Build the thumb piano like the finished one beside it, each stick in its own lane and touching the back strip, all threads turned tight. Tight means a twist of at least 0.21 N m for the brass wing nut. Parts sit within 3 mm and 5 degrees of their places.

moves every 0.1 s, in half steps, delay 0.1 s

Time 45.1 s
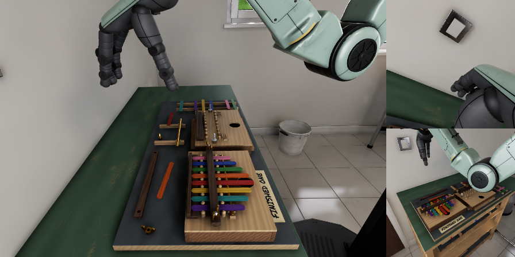C530 R473533343500600500404500529115t519487648i527625649m505626650r484626645e571525357

hold
Rm500498500
Ri497500500m500477498r500488501
Ri495500500m501448482r500451492
Ri493500499m502436455r502430465
Rm502455450r503442438
Rm502481465r503474446
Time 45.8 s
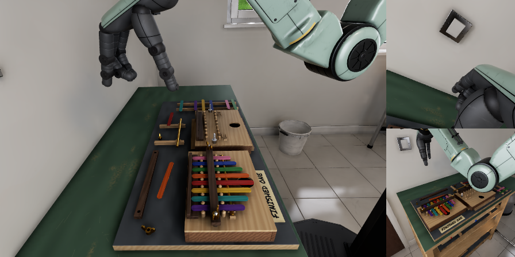C530 R473533343500600500404500529086t519487647i521622649m506562617r484562623e571525357

Rm501496487r501495471
Rm500499493
Ri500501500m500500494
R506508512500498500500t500503501i500497500r500500499
R515520530500496500500t500507501i500493500
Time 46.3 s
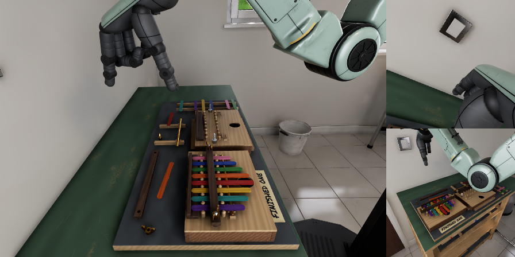C530 R473533343500600500404500529081t520487647i520621650m508553591r487548580e571525357

R524534553500494500500t500510501i500491500
R534546573500492500500t500511500i500491500
R539556585500490500500t500510500i500490500
R543562591500488500500t500510500i500490498
R544564592500488500500t500510500i500489492
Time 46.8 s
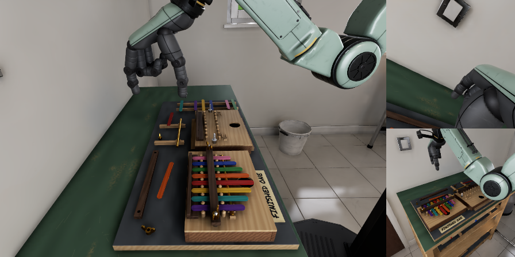C530 R480543359500600500403500523060t520501649i520607650m508553589r487548580e582533366

R544566592500488500500t500510495i501490486
R544564592500488500500t501511488i502491484
R543566591500488500500t501510484i502492489
R543566591500490500500t501507486i501491495
R543568591500490500500t501507491i501490499
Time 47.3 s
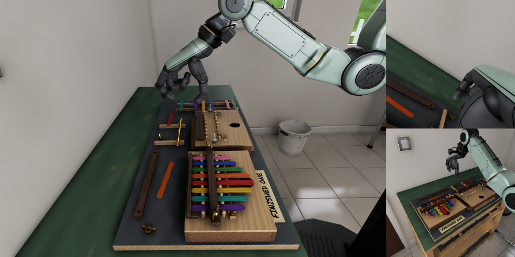C530 R492561384500600500401500511033t521519638i522589632m508553589r487548580e600541377

R539568585500490500500t501508496i501490500
R534564576502490501500t501510499i501495500
R528554558503492500500i501494500
R517540537t500506500
R509524517500498500500t500507499
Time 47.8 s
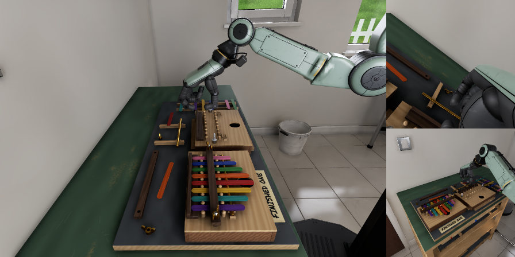C530 R503580407500600500400500501013t522532629i524576631m508553589r487548580e611543381

R503510505t500499499i500497499
Rt501505497i502491496m500500497r500501497
Rt500499500i500500499m500500501r500501500
Rt499503501i499503501m500500501r500500501
R490504502501500498500t499501501
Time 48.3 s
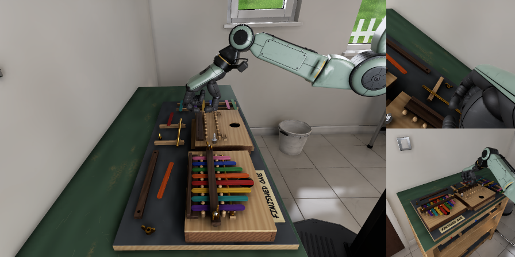C530 R503582408500600500400500500004t523537627i525569629m508553588r487549578e611543381

R472514506
R452526512501500496500
R432538517501500493500
R428544519501500493500
R433546516499500494500
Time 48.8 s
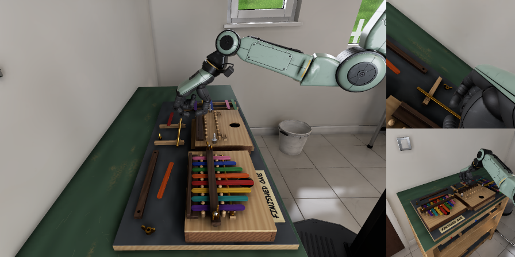C530 R492589411504600500400504500006t522538628i524574631m508553589r487549580e597539386

R450542511500500497500
R471534507
R488522503502500501500
hold
hold
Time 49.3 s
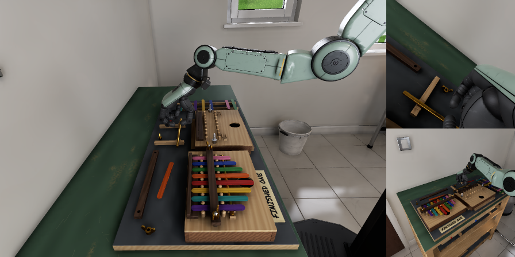C530 R482598414508600500400508500006t522538628i524574631m508553589r487549580e589535389

hold
R502518501
R502536501
R503538500
R500530500
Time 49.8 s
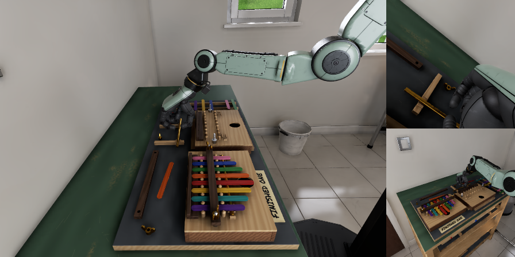C530 R482603414507600500400507500006t522538628i524574631m508553589r487549580e589535389

R500516500
hold
hold
hold
Rt500504500i500497500
Rt500506500i500495500
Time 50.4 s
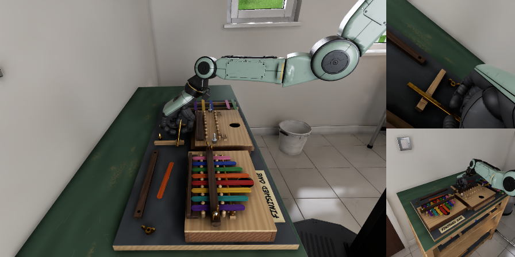C530 R482606414507600500400507500006t522539628i524574631m508553589r487549580e588535389

hold
Ri500495500
Rt500498500i500495500
Rt500497500i500495500
Rt500499500i500497500
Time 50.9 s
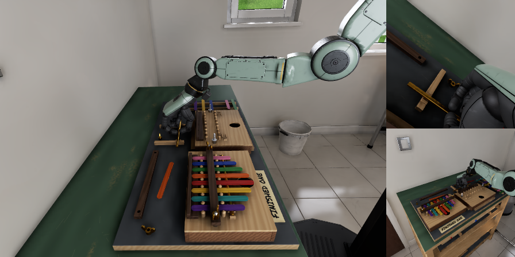C530 R482606414507600500400507500000t522544629i524567631m508553589r487549580e588535389

Rt501504499i501498498m500500499r500500499
Rt501507498i501495497m500500496r500500496
Rt501505498i501497498
R502488501m500500496r500500496
R503466500t500504498i500496498m500500496r500500497
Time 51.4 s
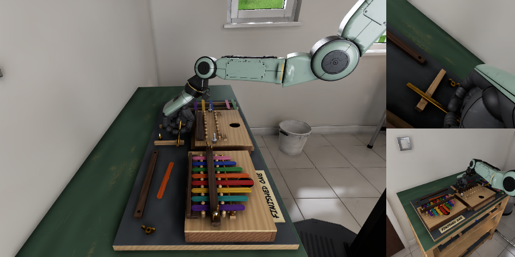C530 R482606414507600500400507500000t522544628i525565630m508553586r487549577e588535389

R513442500500500503500t500505498i500495497m500500496r500500497
R531426499499500507500m500500496r500501497
R550426499500500510500t501506498i501494497m500500496r500501497
R568440501502500514500
R580460503502502517500t501507497i501493496m500501497r500501497
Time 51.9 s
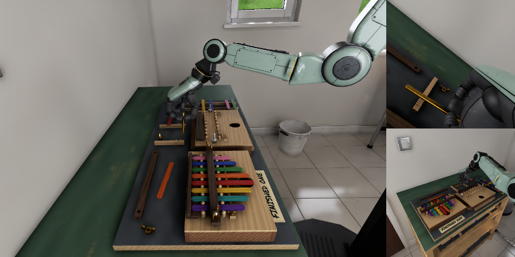C530 R490589414500600501400500500000t522544628i525565631m508553579r487550571e602541385

R567482500500502513500
R544494502499502507500
R520500501500500503500t501507497i501492496m500500499r500501498
R504502501
hold
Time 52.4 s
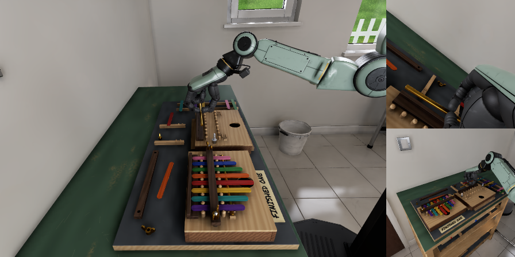C530 R503585414491600502400491501000t522544628i525565631m508554577r486551568e615544381

hold
hold
Re499506502
R500498500e499516502
Re496526502
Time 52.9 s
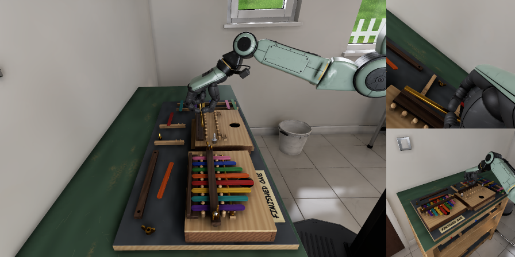C530 R503585414491600502400491501000t522544629i525565631m508554576r486551567e614546381

Re495530503
Re493532502
R500500500e492530504
Re495526503
R500500500e496518502
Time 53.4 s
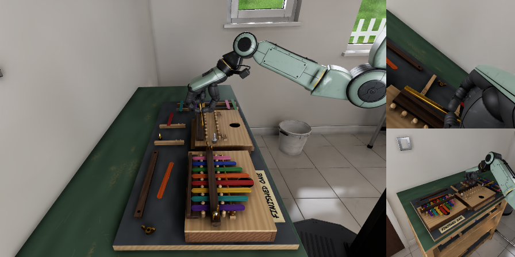C530 R503585414491600502400491501000t522544629i525565631m508554576r486551567e613552382

Re499508502
hold
hold
hold
R524504502499500507500
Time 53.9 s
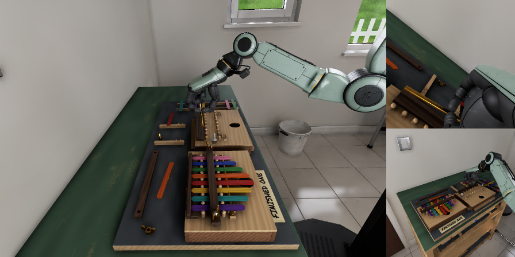C530 R503585414491600502400491501000t522544629i525565631m508554576r486551567e612555382

R550508502500502513500
R574520500500502516500
R581528501501502518500
R564534500500502513500
R538532500499502507500
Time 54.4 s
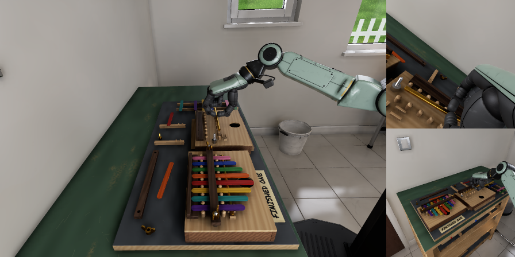C530 R519591414477597502403477502000t522544629i525565631m508554576r486551567e633557372

R514520501
R503508500
hold
hold
R500506500500502500500
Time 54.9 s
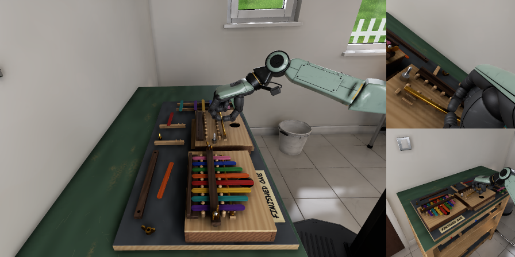C530 R521593415476597502403476503000t522544629i525565631m508554576r486551567e635557370

R498512499500506500500
R500514497
R500514497
R501512498
R501510498499500502500
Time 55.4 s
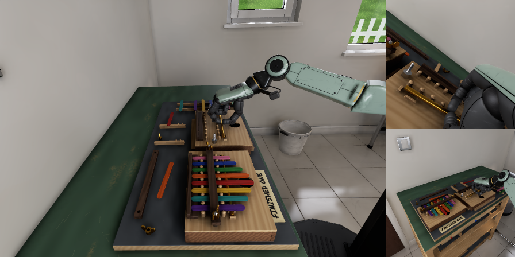C530 R521597414476597503403476505000t522544629i525565631m508554576r486551567e636557370

R500506497
R501506496
R500504497
hold
hold
Rt501504499i501496498
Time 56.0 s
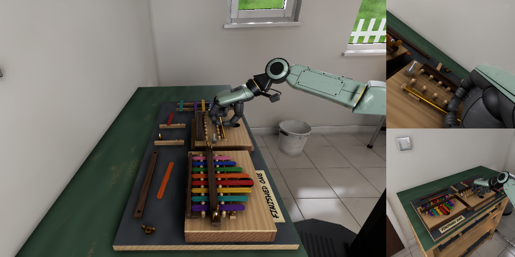C530 R521598414475597502403475506000t522544629i525565631m508554576r486551567e637557369

Rt499500500i500499500
Rt500499500i500501500
hold
Rt501499500i500502500
Rt500498500
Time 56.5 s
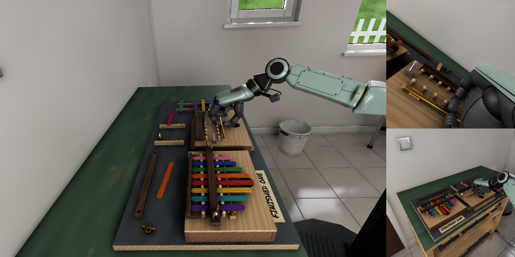C530 R521598414475597502403475506000t521543629i525566631m508554576r486551567e637557369

Rt500494500i499506500m500500501r500500501
Rt500492500i498512499m500499506r500498506
Ri498512499m500500507
R500502500t501494500i499509499m500500507r500499506
R498490503i500501500m500500507r500499506
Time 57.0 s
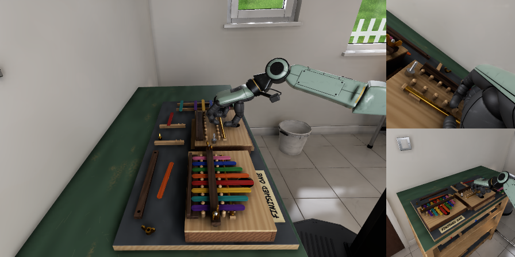C530 R521598414475597502403475506009t522537628i523577631m508553581r487550572e637557369

R494466508501500498500t501496501i501497500m500499506r500499506
R479448529501498496500t500500501
R457446560499498492500t500503500i500497500
R438458584499498489500t500505500
R432480594499498489500
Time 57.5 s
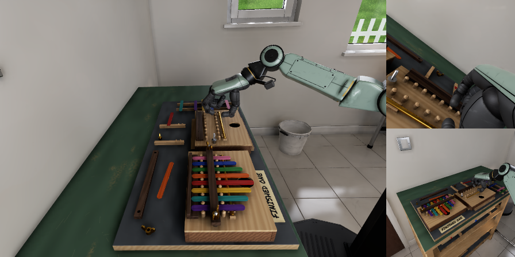C530 R515587423479598502402479505010t523535629i524576630m508552589r487548579e622556380

R432496594499498489500
R435506594500498490500
R435512591500496490500
R441516583500498490500
R446520574502498491500
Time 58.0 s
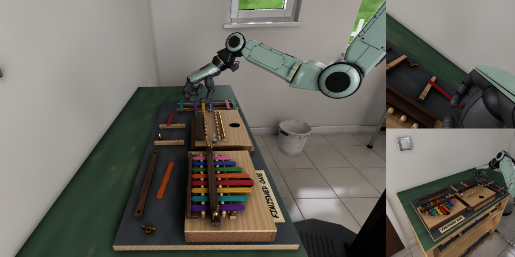C530 R496588448490600500400490502007t523537629i524575630m508552589r487548579e596546402

R452522567503498493500
R459522557502500494500
R466522549501500496500
R467524548501500496500
R470526540502500497500
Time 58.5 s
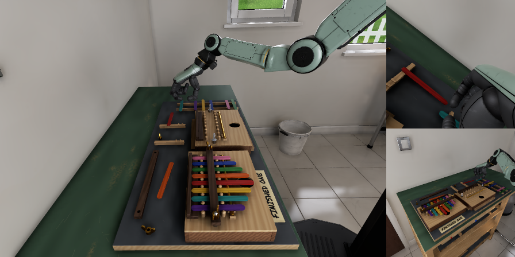C530 R486594464497600499400497500007t523538629i524575630m508552589r487548579e583535414

R475528531501500498500
R486522517501500498500
R495508506
hold
hold
